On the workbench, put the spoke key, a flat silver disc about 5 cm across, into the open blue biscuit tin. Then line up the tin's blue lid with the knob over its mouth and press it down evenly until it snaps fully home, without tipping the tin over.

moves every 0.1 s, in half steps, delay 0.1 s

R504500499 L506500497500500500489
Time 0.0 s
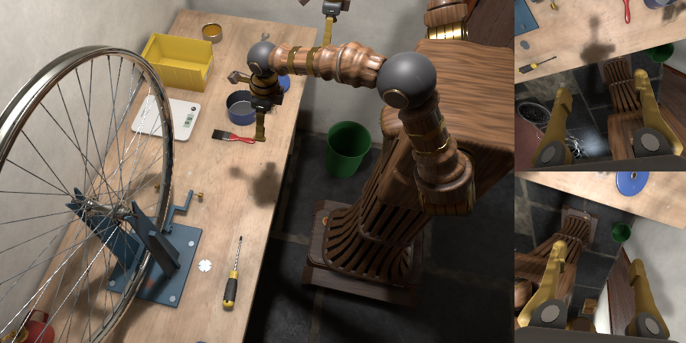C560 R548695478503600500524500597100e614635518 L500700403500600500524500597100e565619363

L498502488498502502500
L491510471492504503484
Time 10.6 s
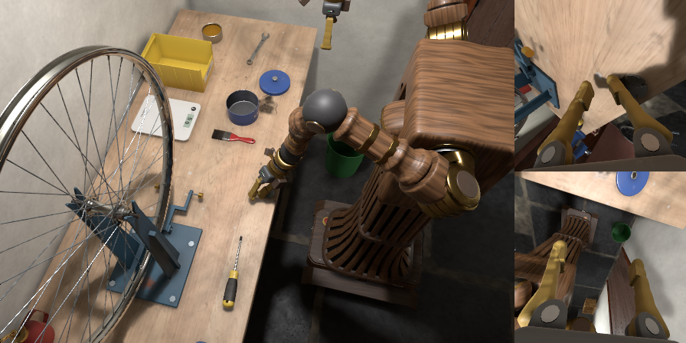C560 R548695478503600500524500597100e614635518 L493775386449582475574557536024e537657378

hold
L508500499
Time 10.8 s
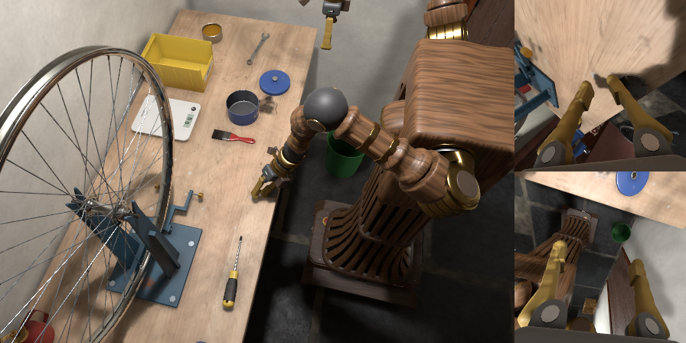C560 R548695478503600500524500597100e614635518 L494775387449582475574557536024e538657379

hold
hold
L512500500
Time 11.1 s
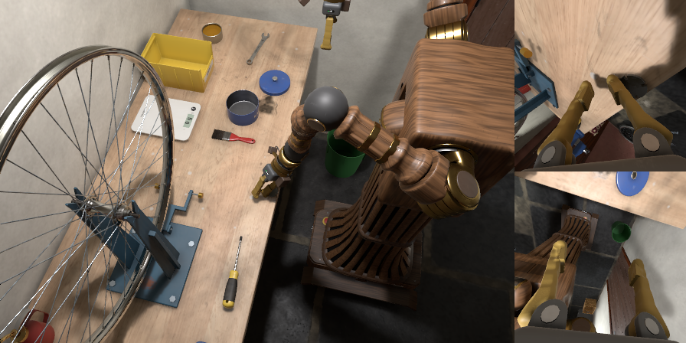C560 R548695478503600500524500597100e614635518 L494775387449582475574557536024e538657379

L521500504
L523500506e489520498
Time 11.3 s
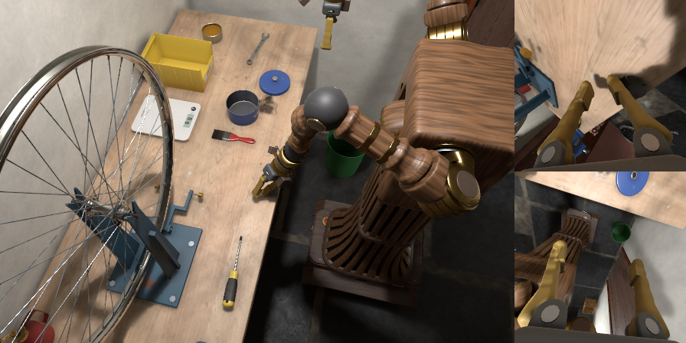C560 R548695478503600500524500597100e614635518 L495775387449582475574557536024e538657379

L524500508e486522492
L519500505e481522483
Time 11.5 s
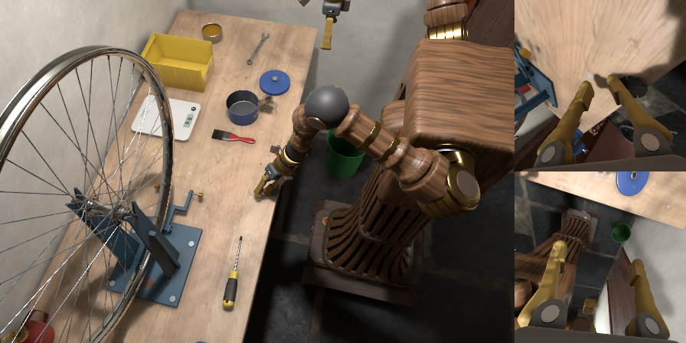C560 R548695478503600500524500597100e614635518 L497775388449582475574557536024e538657379

L517498503e483522485
L513490502500502502500e487514486
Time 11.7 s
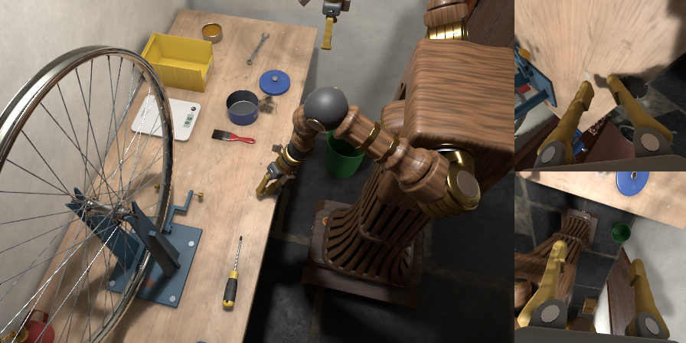C560 R548695478503600500524500597100e614635518 L498775389449582475574557536024e537657378

L510480500501504506500
L514472500500510512500
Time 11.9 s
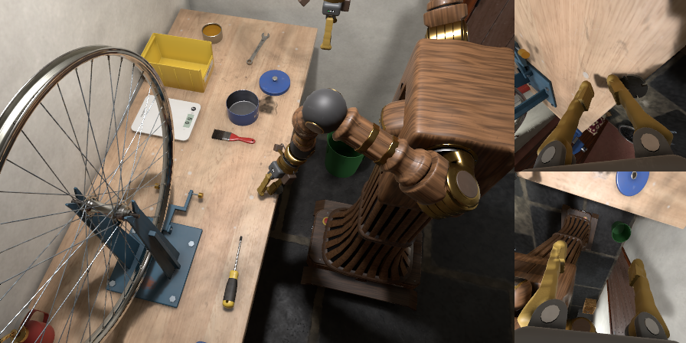C560 R548695478503600500524500597100e614635518 L499774389448582475574558535024e537656377

L524470498497516519500
L534478498496520523500e500510512
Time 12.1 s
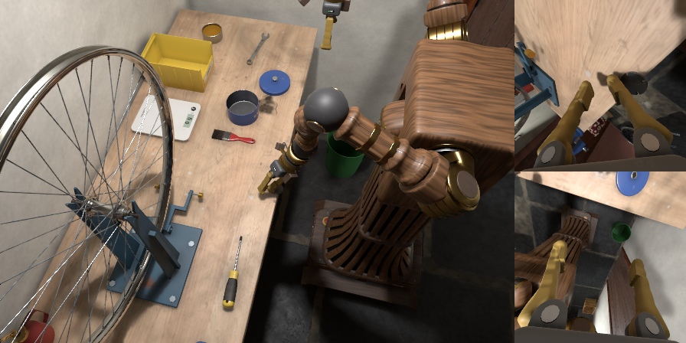C560 R548695478503600500524500597100e614635518 L500771389444580477573560533024e539654378

L540486499496524525500e486528500
L545496500497526527500e477546498
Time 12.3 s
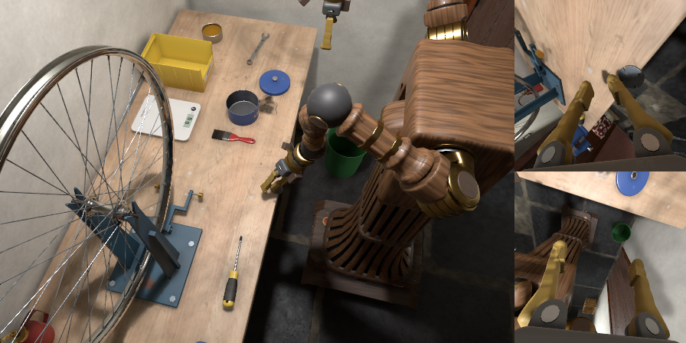C560 R548695478503600500524500597100e614635518 L503769389437575480570566527024e539655379

L547498502497528531500e476558502
L547500504498530533500e474570504
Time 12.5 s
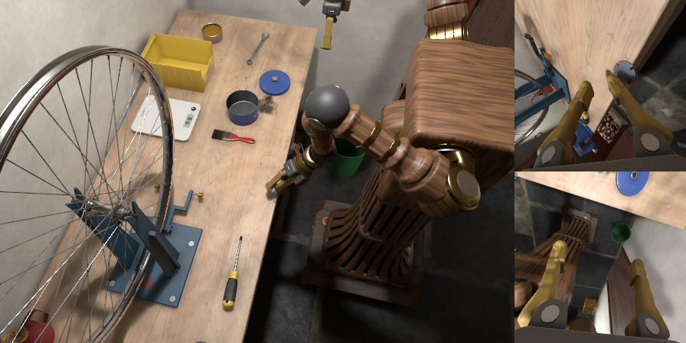C560 R548695478503600500524500597100e614635518 L506769389429569485566572521024e537659380

L547502504498530533500e477578508
L541512503498530533500e477592506
